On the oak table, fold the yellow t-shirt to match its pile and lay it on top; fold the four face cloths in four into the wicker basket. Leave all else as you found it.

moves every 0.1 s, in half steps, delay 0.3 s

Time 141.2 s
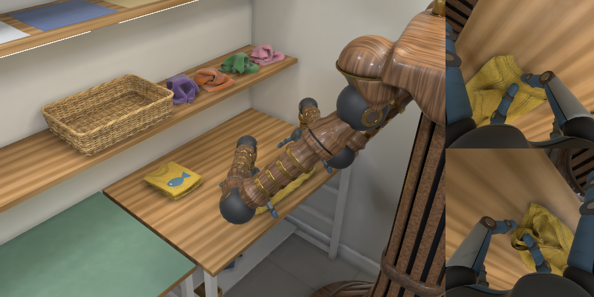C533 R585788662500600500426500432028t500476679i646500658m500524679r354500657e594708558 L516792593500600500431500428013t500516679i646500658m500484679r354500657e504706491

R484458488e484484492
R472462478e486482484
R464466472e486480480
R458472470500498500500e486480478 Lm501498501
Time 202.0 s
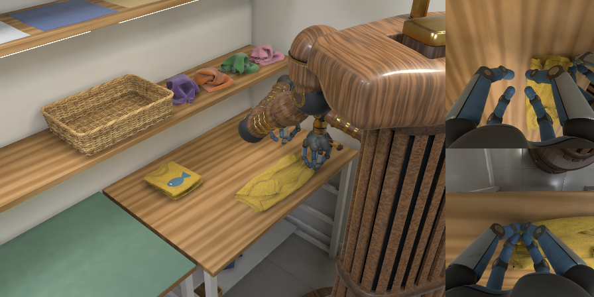C533 R598791656499600500400499498009t500488680i511501682m500518679r486502680e676733586 L563771685500600500600500501040t500530678i529500678m500471679r471500679e521700590

hold
Rm500457466
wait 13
R502502496502500502500 L504502494
R504500496508500506500 L510504492
R504500496512500510500 L514504490
R504498494512500514500 L516504490
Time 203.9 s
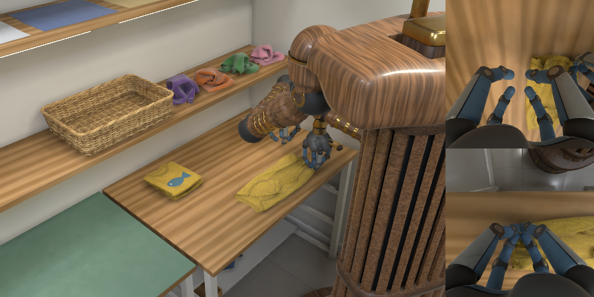C533 R598791656499600500400499498006t500489679i510499680m500515678r487501679e676733586 L563771685500600500600500501040t500530678i529500678m500471679r471500679e521700590

R504496494514500516500 L516508488
R502494496516500516500 L516510488
R500494496516500514500 L516510488e504500500
R500494496516500514500i455501460 L518510488
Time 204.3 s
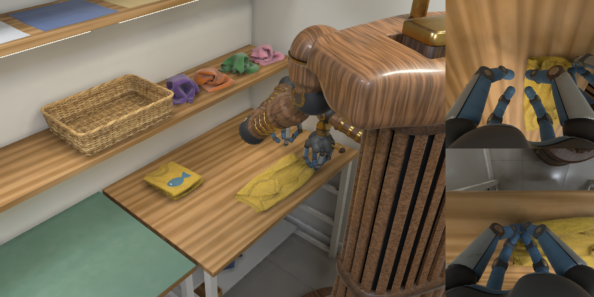C533 R598791656492599507400492498006t500489679i510499680m500514678r487501679e675736575 L565773684500600500600500501040t500530678i529500678m500471679r471500679e522701589

R502494496516500514500 L516512488
R504494494516502514500e446494420 L516514486
R504496494514502512500 L516516486
R502496496512500508500 L516516486
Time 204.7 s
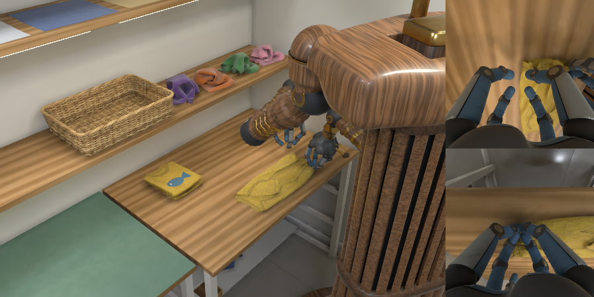C533 R598790656480596518402480496005t500489679i510499680m500514678r487500679e663739554 L569775682499600500600501501040t500530678i529500678m500471679r471500679e523703588

R502498498508500504500 L514516488
L512516490
L510516490
L508516490
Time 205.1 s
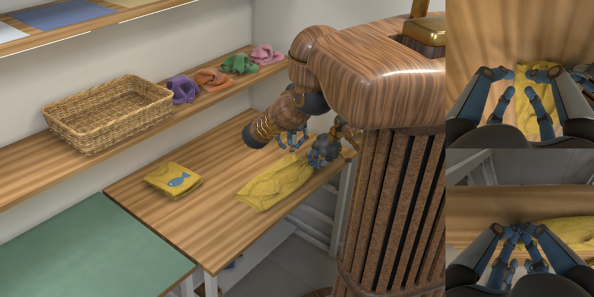C533 R598789655471592527404472494005t500489679i510499680m500514678r487500679e653737539 L572779679500600500600500501040t500530678i529500678m500471679r471500679e524705586

L506512490
L506510492
hold
hold
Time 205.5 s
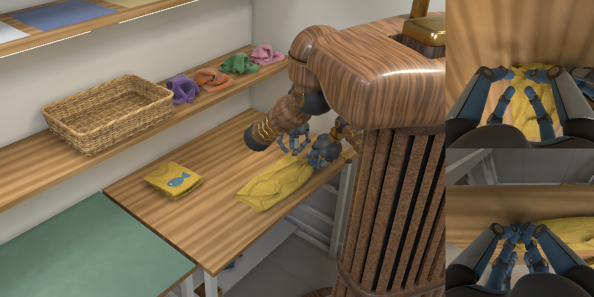C533 R598789655471591528404471494005t500489679i510499680m500514678r487500679e653737538 L575783677500600500600500501040t500530678i529500678m500471679r471500679e526707585

hold
L500502504
L498508508
L496510512
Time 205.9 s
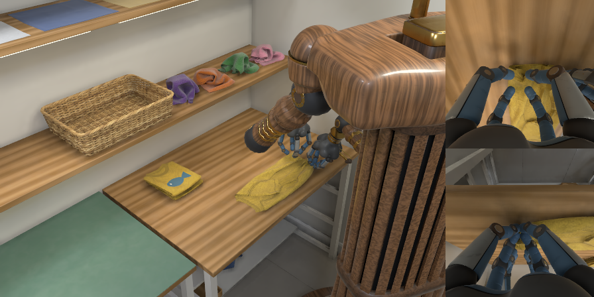C533 R598789655471591528404471494005t500489679i510499680m500514678r487500679e653737538 L575785676500600500600500501040t500530678i529500678m500471679r471500679e526707584

L496512512
L498516508
L498520504
L500518500
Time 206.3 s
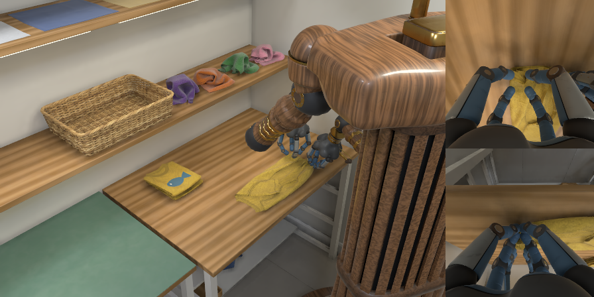C533 R598789655471591528404472494005t500489679i510499680m500514678r487500679e653737538 L575786678500600500600500501040t500530678i529500678m500471679r471500679e527707586

L502514496
Le498496502
L500502498
hold
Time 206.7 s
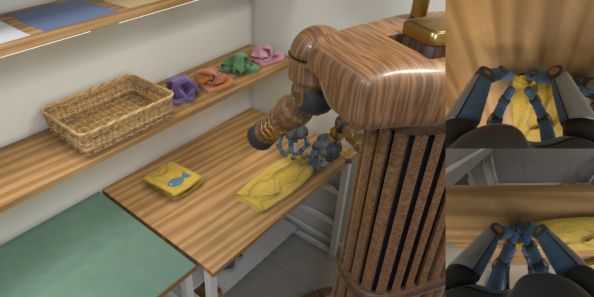C533 R598789655471591528404471494005t500489679i510499680m500514678r487500679e653737538 L574790680500600500600500501040t500530678i529500678m500471679r471500679e529706587

Lr498500501
hold
Lt500496500i496500500m500504500r502500501
Lr503500501
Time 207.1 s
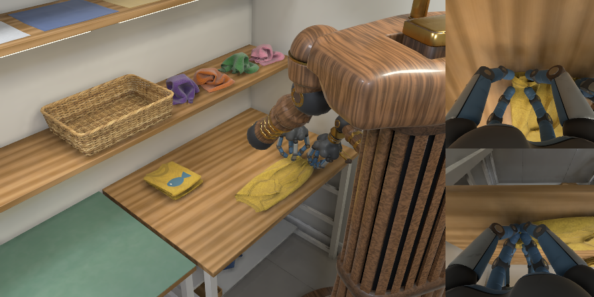C533 R598789655471591528404471494005t500489679i510499680m500514678r487500679e653737538 L574791680500600500600500501040t500530678i529500678m500471679r471500678e529706587

Lt500496500i496500500m500505500
Lt500496500i496500500m500505500r504500500
Lt500496500i496500500m500505500r504500500
Lt500496500i495500500m500505500r504500500
Lt500496500i495500500m500506499r504500500
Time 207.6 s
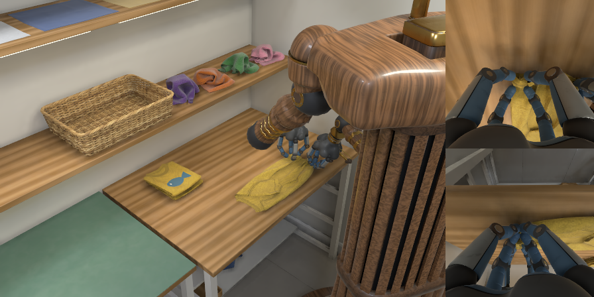C533 R598789655471591528404471494005t500489679i510499680m500514678r487500679e653737538 L574791679500600500600500501032t500526678i525500679m500475679r474500679e529706587

Lt500496500i495500500m500506499r504500500
Lt500495500i495500500m500506499r504500500
Lt500495500i495500500m500505500r504500500
Lt500495500i495500500m500505500r499500500
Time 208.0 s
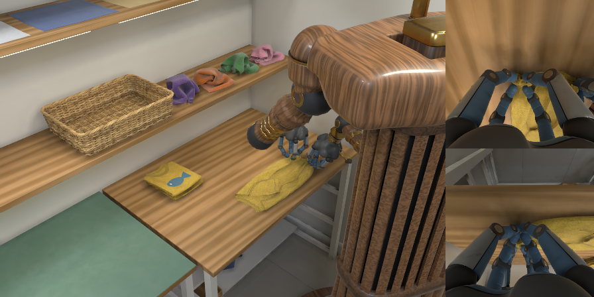C533 R598789655471591528404471494005t500489679i510499680m500514678r487500679e653737538 L574791680500600500600500501022t500521679i520500679m500480679r478500679e529706587

Lt500494500i494500500m500506500
Lt500494499i494500499m500507499
Lt500493499i493500499m500507499
Lt500493499i492500499m500503499
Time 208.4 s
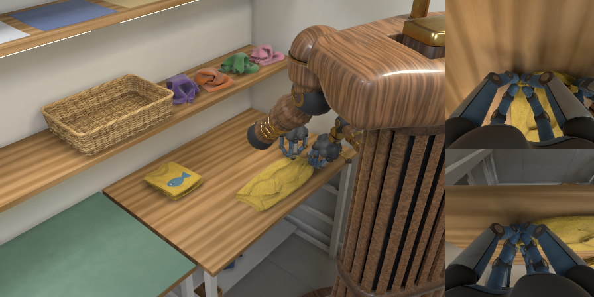C533 R598789655471591528404471494005t500489679i510499680m500514678r487500679e653737538 L574791680500600500600500501013t500517680i516500680m500484680r479500679e529706587

Lt500498499i492500499
Lt500488493i482501490m501519490r515500493
Lt500476484i466501475m501536476r531500481
Lt500466476i454501459m501547461r542500469
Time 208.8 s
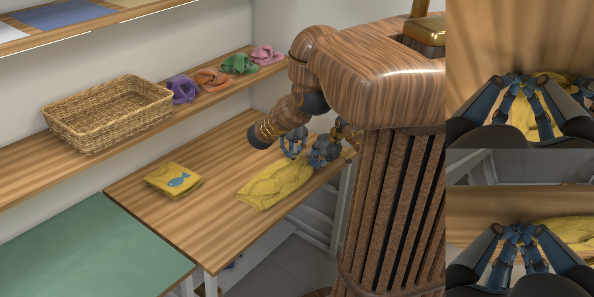C533 R598789655471591528404471494005t500489679i510499680m500514678r487500679e653737538 L574791680499600500600501501008t500513681i513499682m499486681r478500679e529706587

Lt500467476i454501459m502545461r540500469
Lr539500470
Li455501460
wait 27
R496496494500500496500 L494488490500500496500
R490492488500500492500 L488474484502500494500
R486484484500500490500 L484470484502498492500m502544462
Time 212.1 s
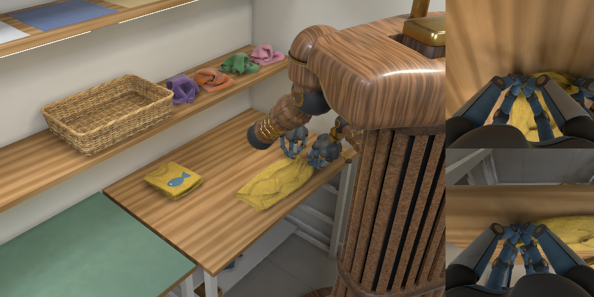C533 R598789655471591528404471494005t500489679i510499680m500514678r487500679e653737538 L574791680500600500600500501001t500510679i510499680m498490679r483500677e529706587

R484476482498500490500e506502516 L482472484502500492500
R482474480498500490500e508502520 L482474482502500492500
R482472482500500490500 L482472482502500492500
R482470480502500488500 L482470480502500490500
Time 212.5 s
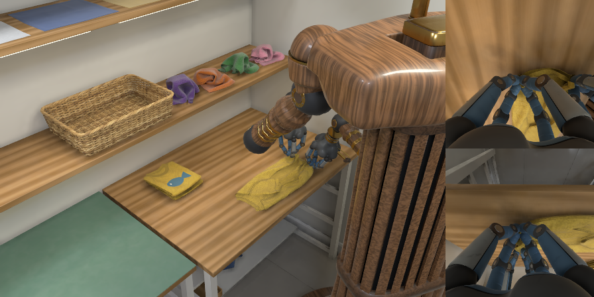C533 R597787654476593528403476494005t500489679i510499680m500514678r487500679e653737538 L572787678504600501600496502000t500510679i510499680m498490679r483500677e525708583

R482470478502500488500 L480470478502500490500
R476468476500500488500 L478468476502500490500
R476466474500500488500 L476468476504502490500e474510468
R478468472502502488500 L474468476504502490500e474510466
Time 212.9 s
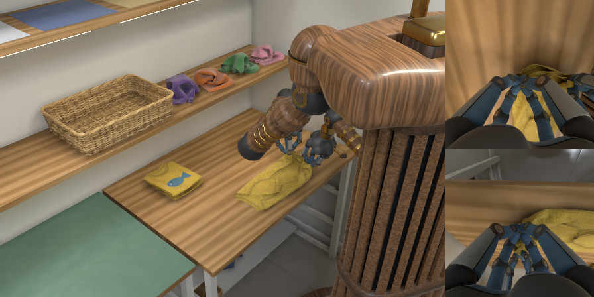C533 R593781650484595528401485495005t500489679i510499680m500514678r487500679e655738542 L568781674510599503599490501000t500510679i510499680m498490679r483500677e519711576

R476470472502502488500e562498610 L474468474504500490500e478512464
R476470470502500486500e553490624 L474468470504500488500
R470466468504500486500e529482624 L472468468504502488500
R468468466504502486500 L468468466506502488500
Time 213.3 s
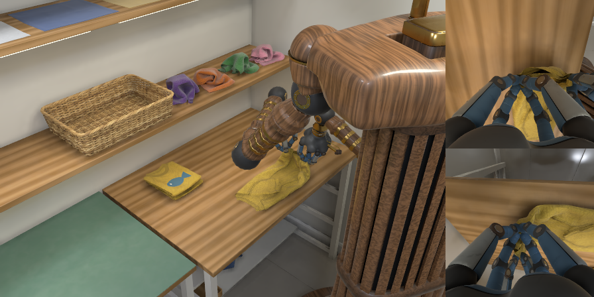C533 R587774645493595529400494496005t500489679i510499680m500514678r487500679e662739553 L563774669518598506598482500000t500510679i510499680m498490679r483500677e514715567

R468472466502502486500 L468472464506502488500
R474478472502500490500 L474480472504500490500
R484486482 L486488484502500494500
R492492490502500498500 L492494488502500498500
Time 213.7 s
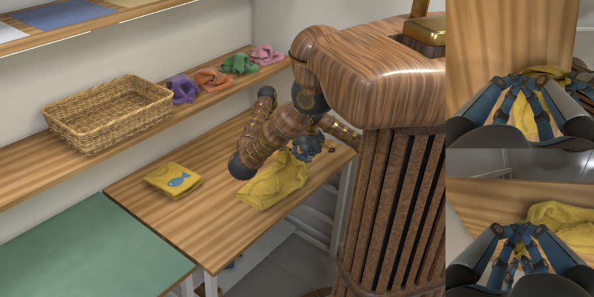C533 R582767638504594533400506497005t500489679i510499680m500514678r487500679e669736576 L557767663527596511596473498000t500510679i510499680m498490679r483501677e510719556

R492492490502500498500e482500494 L492494490502500498500
R492492488502498498500e474506476 L492492488502500498500
R488492486504498498500e470508464 L492492488502500498500
R490492488504500498500e468508458 L492492488502500498500
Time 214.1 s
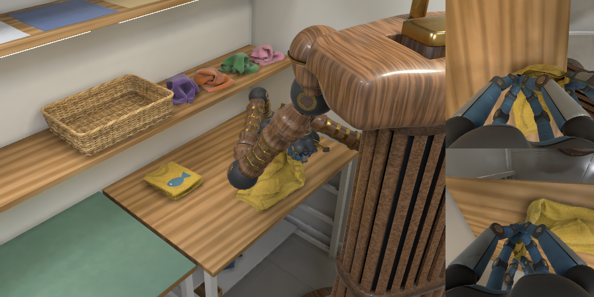C533 R577764634509593535401511498005t500489679i510499680m500514678r487500679e665733584 L552764658532594514595468497000t500510679i510499680m498490679r483501677e510722549

R492494486504500498500e470506458 L492492488502500496500
R494496488504500498500e476504466 L492494488502500496500
R494496490504500496500e478502472 L492496488502500498500
R494496488e478502476 L492496488502500498500
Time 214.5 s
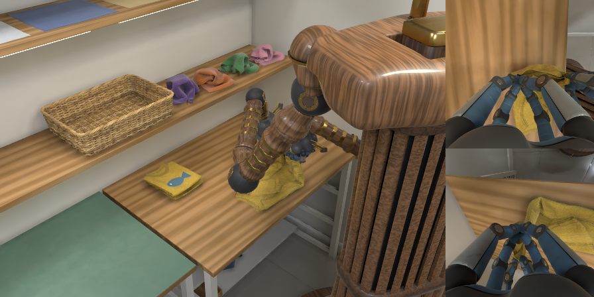C533 R574762632511593536401513498005t500489679i510499680m500514678r488500679e659735577 L550762656534593515594466496000t500510679i510499680m498490679r483501677e511724546

R492494488504500498500e480502478 L492494488504500498500
R492494488504500498500e482500480 L494494488
R492496488504500498500e482500482 L492494488502500498500
R494496488504500498500e482500482 L492494490502500498500
